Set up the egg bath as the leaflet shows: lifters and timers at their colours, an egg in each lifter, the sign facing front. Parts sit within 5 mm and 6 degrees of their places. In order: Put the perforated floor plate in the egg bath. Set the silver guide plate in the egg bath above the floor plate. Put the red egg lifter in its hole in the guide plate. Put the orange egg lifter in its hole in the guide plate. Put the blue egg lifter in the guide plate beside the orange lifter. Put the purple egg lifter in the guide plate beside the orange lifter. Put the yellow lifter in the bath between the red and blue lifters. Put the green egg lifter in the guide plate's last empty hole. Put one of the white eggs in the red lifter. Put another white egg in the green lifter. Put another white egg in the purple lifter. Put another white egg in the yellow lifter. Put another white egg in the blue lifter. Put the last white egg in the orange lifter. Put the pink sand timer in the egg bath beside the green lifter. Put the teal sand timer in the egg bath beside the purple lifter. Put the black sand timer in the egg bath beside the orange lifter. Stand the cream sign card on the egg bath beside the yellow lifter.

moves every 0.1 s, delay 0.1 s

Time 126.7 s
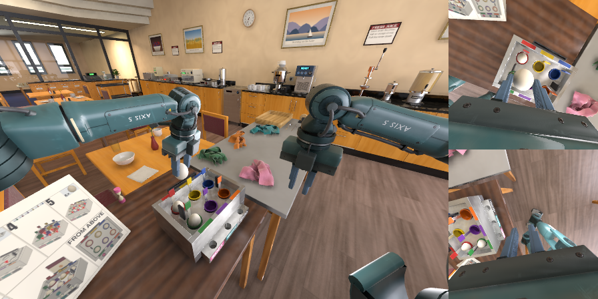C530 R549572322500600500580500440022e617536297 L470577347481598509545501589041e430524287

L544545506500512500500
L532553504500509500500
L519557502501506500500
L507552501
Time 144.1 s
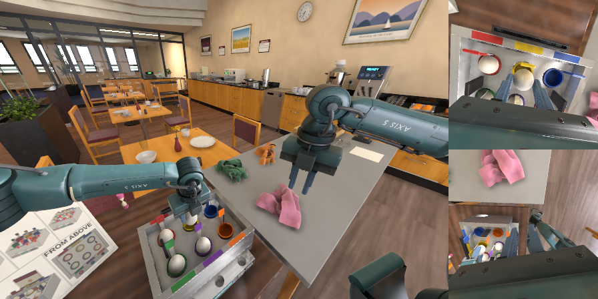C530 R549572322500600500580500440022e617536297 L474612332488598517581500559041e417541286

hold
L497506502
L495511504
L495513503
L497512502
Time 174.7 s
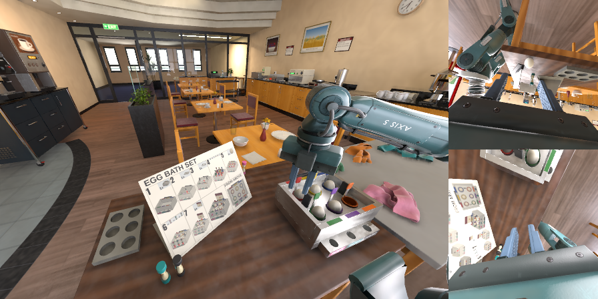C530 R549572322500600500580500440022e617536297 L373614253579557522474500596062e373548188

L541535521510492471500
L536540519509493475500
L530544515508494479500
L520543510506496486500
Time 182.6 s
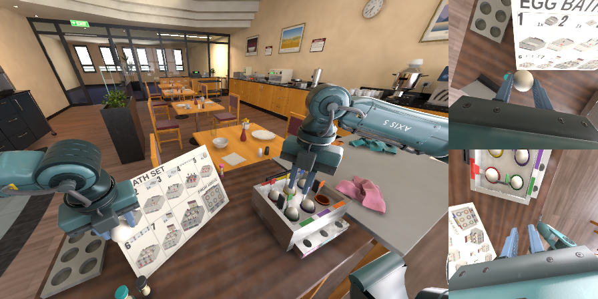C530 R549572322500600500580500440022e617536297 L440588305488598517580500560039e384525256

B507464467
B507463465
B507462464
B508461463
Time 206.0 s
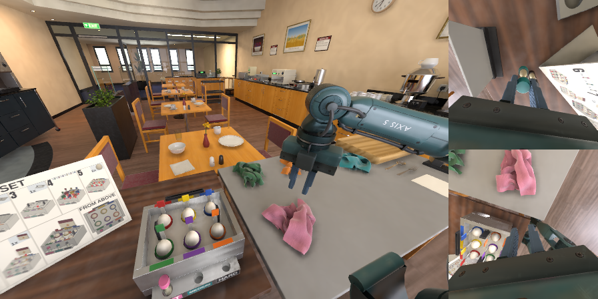C530 R549572322500600500580500440022e617536297 L326614266499600500520500598024e369544206

L560477504499512499500
L563483506500513499500
L565486507500513499500
L566488508499513499500
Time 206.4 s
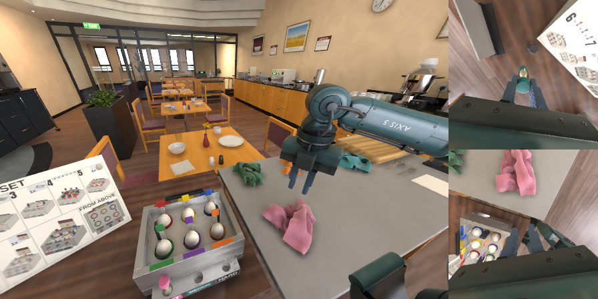C530 R549572322500600500580500440022e617536297 L350603267499600500536500593024e371545195

L566490510499513499500
L566491511500513499500
L566492511500513499500e497490519
L567493511499513499500e496485526
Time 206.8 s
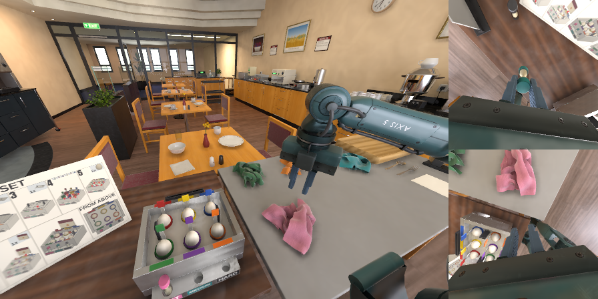C530 R549572322500600500580500440022e617536297 L377598271499600500553500585024e371545196

L568495511499513499500e496481535
L567496512500513499500
L567497512500513499500
L567498512499513499500
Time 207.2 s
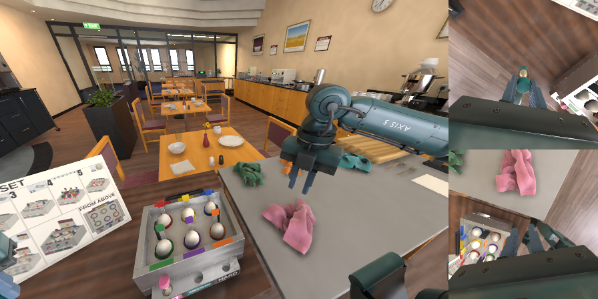C530 R549572322500600500580500440022e617536297 L405595276499600500568501573024e369537210

L567500513499514498500e513476564
L567502514500514498500
L567505515500513499500
L567508515500513499500
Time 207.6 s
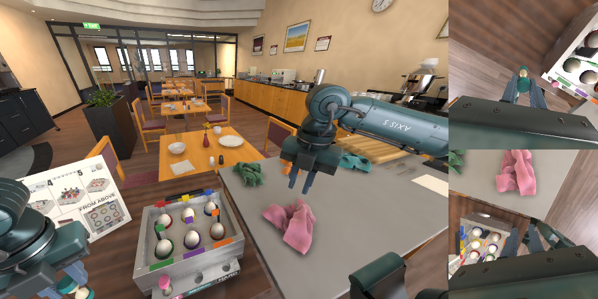C530 R549572322500600500580500440022e617536297 L433594281499600500581501559024e374528236

L566512516500513499500e542495567
L564517517499512498500e548502562
L558526519499511498500e548510554
L552534520500511499500
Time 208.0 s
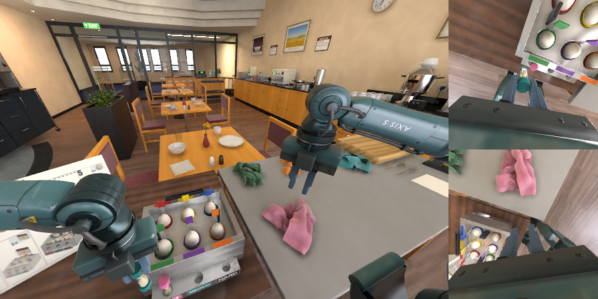C530 R549572322500600500580500440022e617536297 L460599288499600500590501543024e391525265

L535539517500508499500
L519538514500504499500
L508524508
L503509502
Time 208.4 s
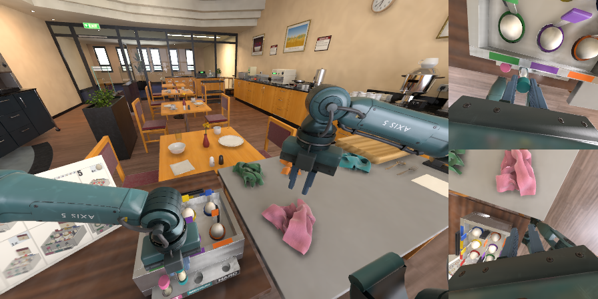C530 R549572322500600500580500440022e617536297 L475614296499600499595501532024e406534280

hold
hold
L509503503
L518505505
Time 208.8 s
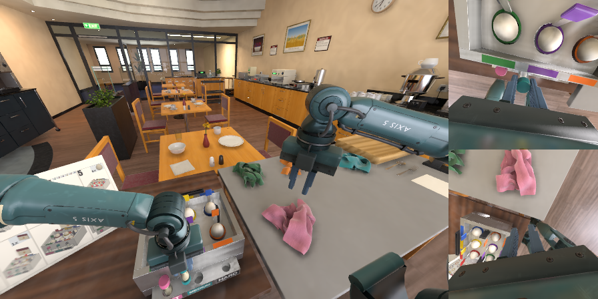C530 R549572322500600500580500440022e617536297 L475616296500600500595500532024e407535280

L520507505
L515507504
L508506503
L503505501
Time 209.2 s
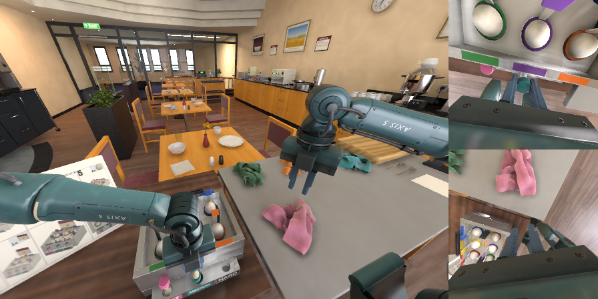C530 R549572322500600500580500440022e617536297 L482619298499600499595501532024e414538284

L500506500
L500506500
L500504500
hold
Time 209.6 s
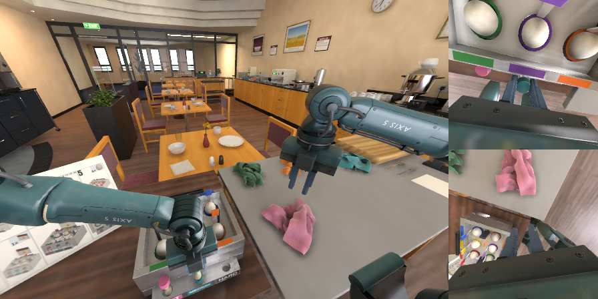C530 R549572322500600500580500440022e617536297 L483621299500600500595500532024e415539285

hold
hold
hold
L500508500
L500515500
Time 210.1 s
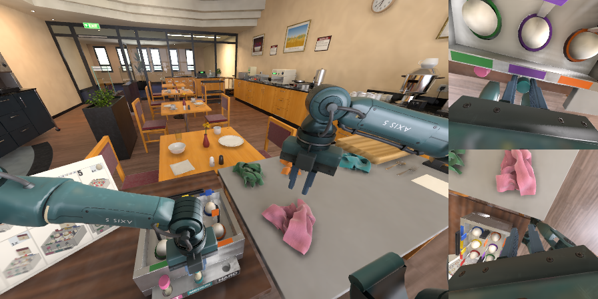C530 R549572322500600500580500440022e617536297 L483622299500600500595500532024e415540285

L500514500
L500509499
L500505499
L500502500500500500520
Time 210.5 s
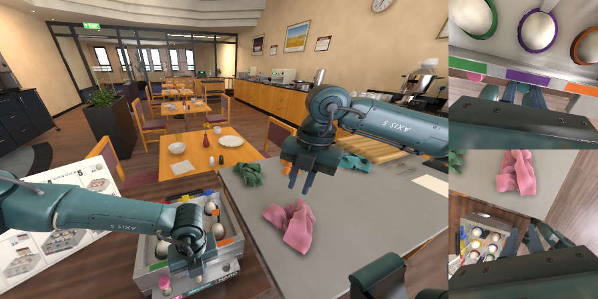C530 R549572322500600500580500440022e617536297 L483628299500600500595500532024e415543285

hold
L500500500
hold
L500500500
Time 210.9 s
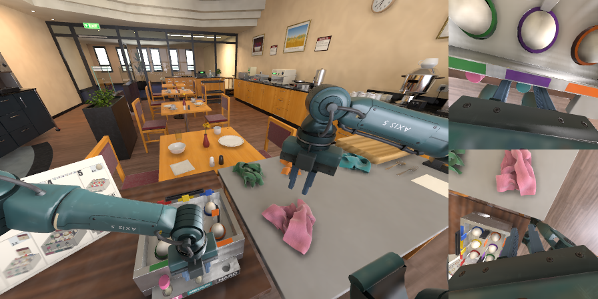C530 R549572322500600500580500440022e617536297 L483628299500600500595500532044e415543285

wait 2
L500499500
L500495500
L499479499
L495464496
L476461491500497500500e473472483
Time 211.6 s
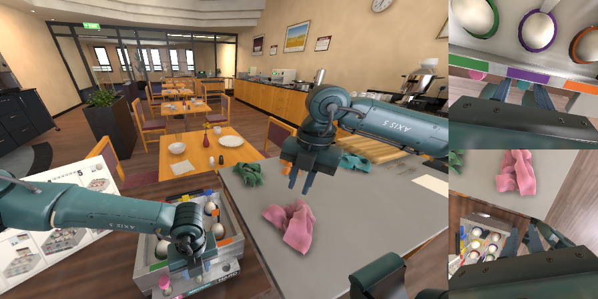C530 R549572322500600500580500440022e617536296 L483624298500600500595500532044e415541285

L455467487500494500503e458474471
L441476486500492500500
L436485487499491500500
L433492488499490500500
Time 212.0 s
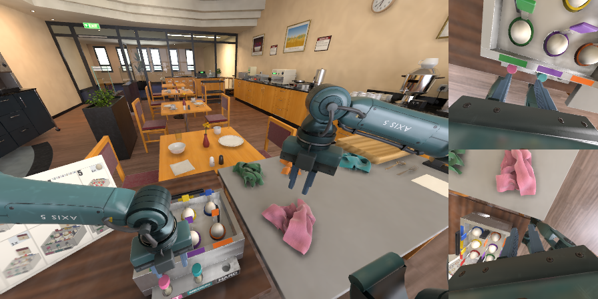C530 R549572322499600500580500440022e617536297 L467609294500600501592500539047e398531273

L432496489499490501500
L432499489500491501500e462503440
L432500490500491501500e468505438
L433501490499491500500e475508439
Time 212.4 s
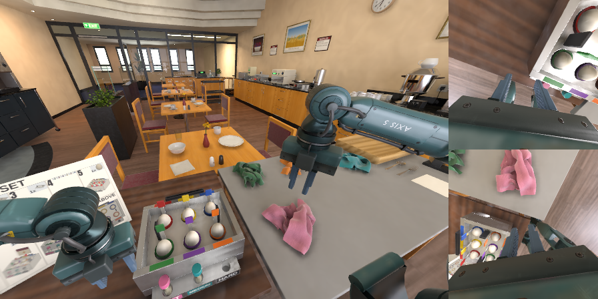C530 R549572322499600500580500440022e617536297 L438607289500600500586500552047e378531249

L432503490499491500500
L432505491500491501500
L432505491500491501500
L432505491499491501500
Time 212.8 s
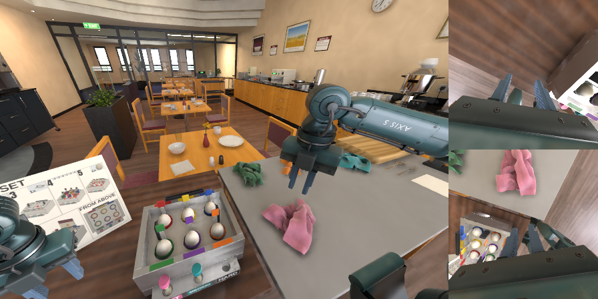C530 R549572322499600500580500440022e617536297 L410608285501600500578499563047e370536224

L432507491499490501500
L432508491500490501500
L432508491500491501500
L433510491500491501500e502501490
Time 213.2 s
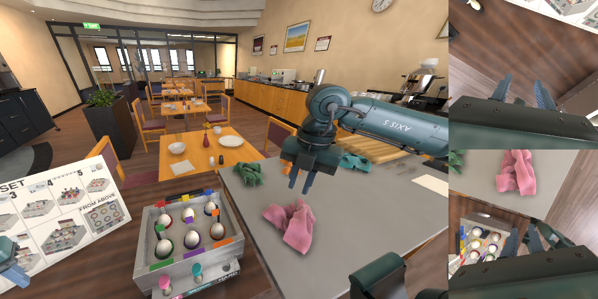C530 R549572322499600500580500440022e617536297 L381610281501600500568500573047e369541209

L433511492500491501500
L434511493500491501500
L435515492499491500500
L442518493500493501500
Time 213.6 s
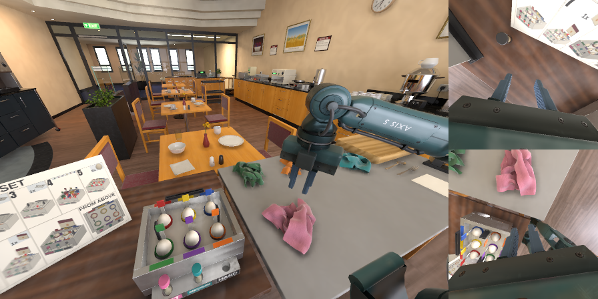C530 R549571322499600500580500440022e617536297 L353614278501600500558500581047e369542207

L453519495500494501500
L473512498
L490505500
hold
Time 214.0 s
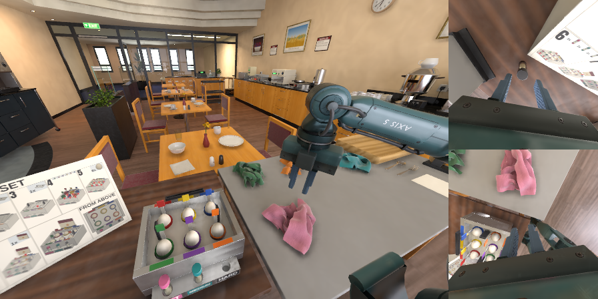C530 R549571322500600500580500440022e617536297 L334621275501600500551500586047e369543213

hold
L501512500500499501500
L501524500
L501527500
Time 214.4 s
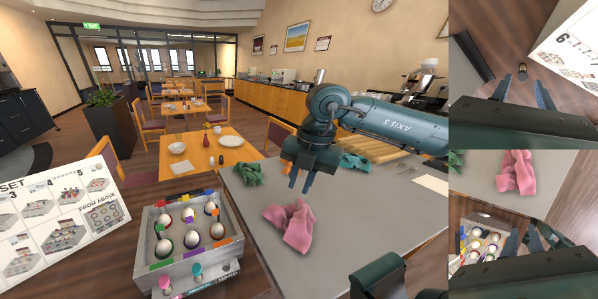C530 R549571322499600500580500440022e617536297 L333623276500600500551500586047e368544214

L500521500500500501470
L500512500
hold
hold
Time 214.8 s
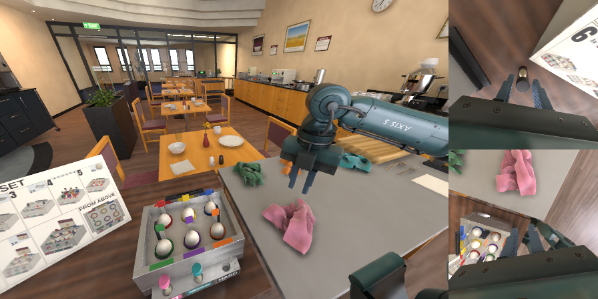C530 R549571322500600500580500440022e617536297 L334632275499600500550501586033e369546217

L500500500
hold
L501498500500500500492
L507485500
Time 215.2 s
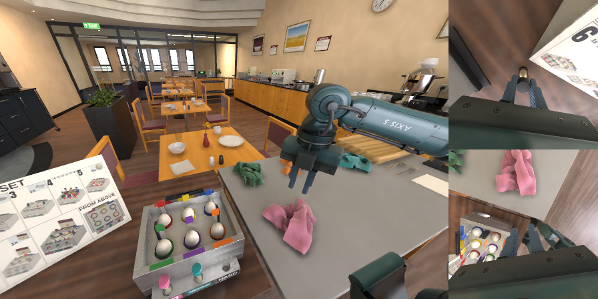C530 R549571322500600500580500440022e617536297 L334632276499600500550501586024e369546217

L516472501500502500500
L533466503500504500500
L549466505500506499500
L558470505500507499500
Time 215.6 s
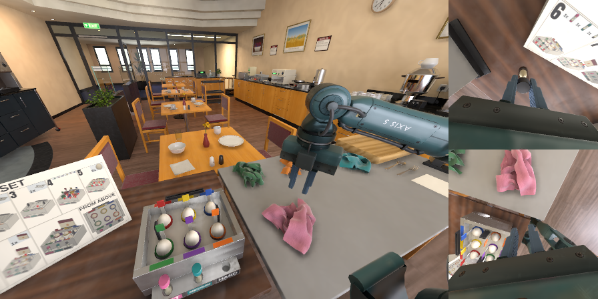C530 R549571322500600500580500440022e617536297 L344620277499600500554501584024e369544210

L560473505499507499500
L562475506499508500500
L563477507500508499500
L564479507500508499500e500489511
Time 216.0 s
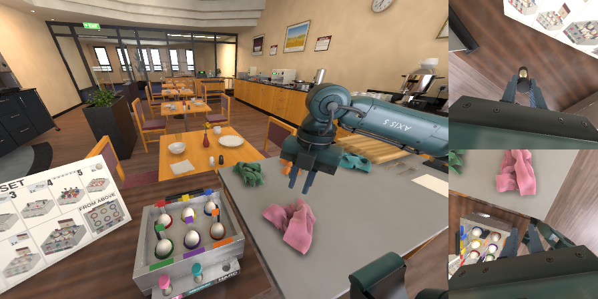C530 R549571322500600500580500440022e617536297 L370609279498600500563501578024e369543204

L565480507499508499500e499486519
L565482507499508499500
L566484507500508499500
L567485508500508499500
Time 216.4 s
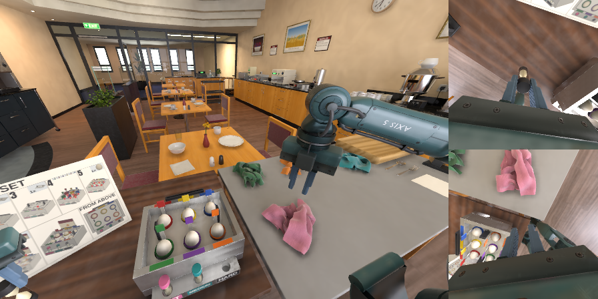C530 R549572322500600500580500440022e617536297 L397601282499600500572501570024e369539211

L567486508499508499500e507479547
L567487509499508499500e512475552
L567489509500508499500
L568491509500509499500
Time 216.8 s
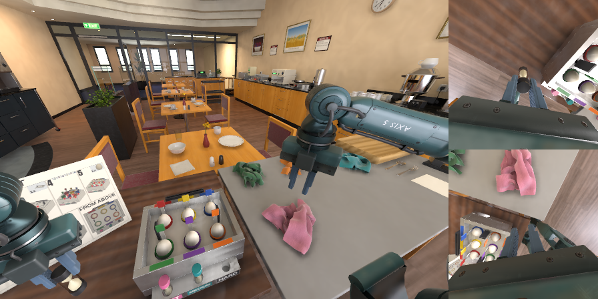C530 R549572322500600500580500440022e617536297 L425594285498600500579501561024e372530230

L568493510500509499500
L568496511499509499500e539484560
L568499511499508498500e546487557
L568503512500508498500e550493553
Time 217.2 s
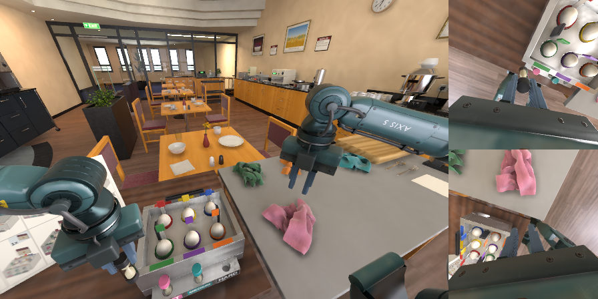C530 R549572322500600500580500440022e617536297 L454592290498600500587502550024e385522256

L567508513500508499500e554500549
L565515515500508499500e557506544
L562523516500508499500
L552536517500507499500
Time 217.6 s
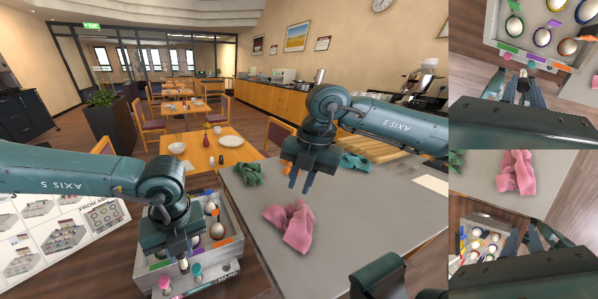C530 R549572322500600500580500440022e617536297 L481596295499600500592502539024e408521277

L541547518500506499500
L524548517
L511542513500502499500
L503525507
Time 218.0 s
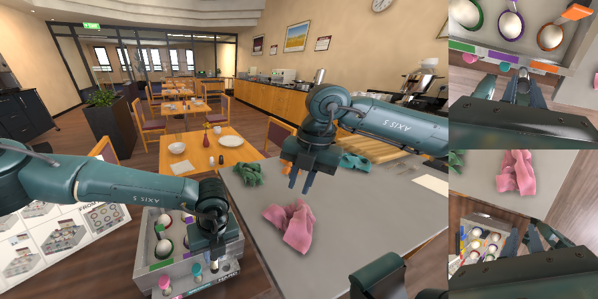C530 R549572322500600500580500440022e617536297 L495615302499600499594502533024e426533288

L501509502
hold
hold
L509500503501500500500
L517500506
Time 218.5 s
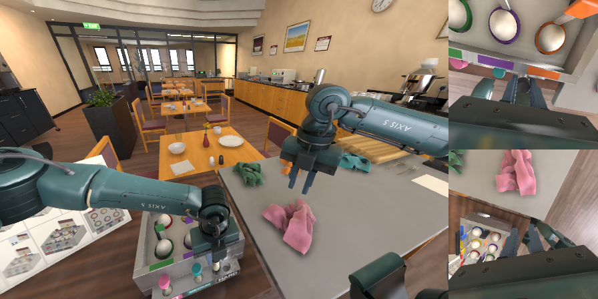C530 R549572322500600500580500440022e617536297 L496619303499600499595501532024e428537289

L519501506501500501500
L515502505
L508503503
L502504501
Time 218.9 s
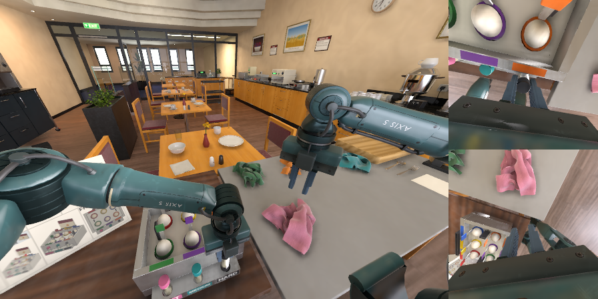C530 R549572322500600500580500440022e617536297 L503619306498600501595502532024e435538291

L500505500
L500506500
hold
L500502500
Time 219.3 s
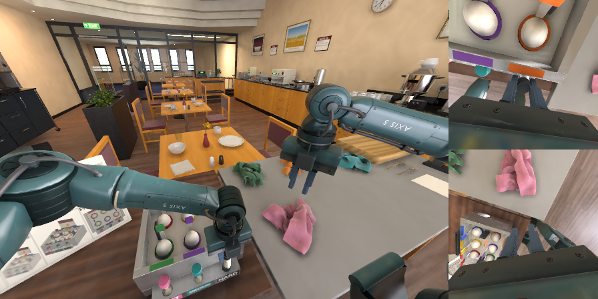C530 R549572322500600500580500440022e617536297 L503621306498600501595501532024e436539291

hold
hold
L500508500
L500515500
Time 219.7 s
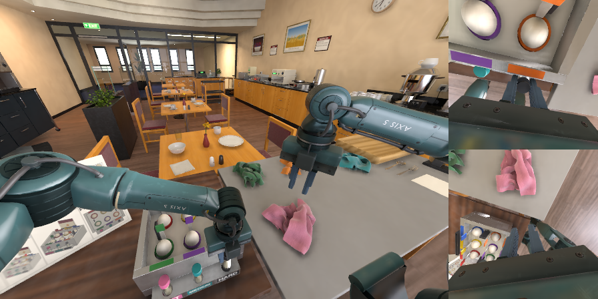C530 R549572322500600500580500440022e617536297 L503622306498600501595501532024e436540291

L500514500
L500508500
L500505500
L500503500500500500520
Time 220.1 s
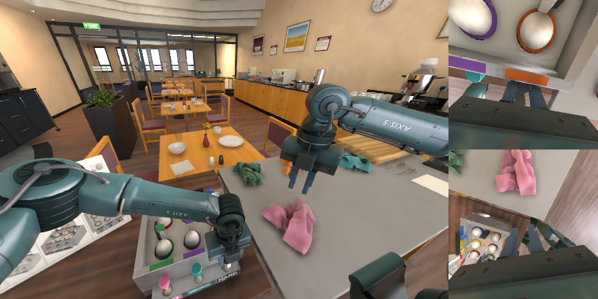C530 R549572322500600500580500440022e617536297 L503627306498600501595501532024e437543291

hold
hold
hold
hold
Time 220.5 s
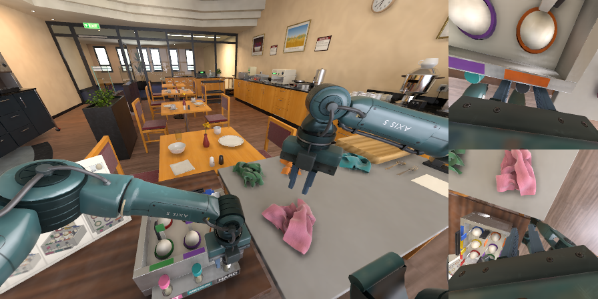C530 R549572322500600500580500440022e617536297 L503628306498600501595501532044e437543291

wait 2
L500499500
L500495500
L498480498500499500500
L491467494500498500500e487476496
L472467487499494499500e468473491
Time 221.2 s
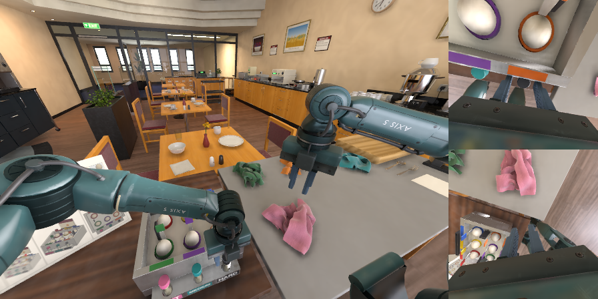C530 R549572322500600500580500440022e617536296 L503622305498600501594501533044e436541291

L452476480498490499484
L441484476497488499500
L438488476497488499500
L438491476497487499500
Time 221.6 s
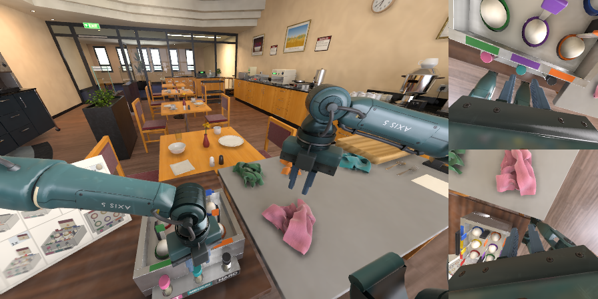C530 R549572322499600500580500440022e617536297 L482612297500600498589501546028e417531285

L437493476497487499500e441492456
L437494477497487499500e444494449
L437494477497487499500e448497442
L436495477498487499500
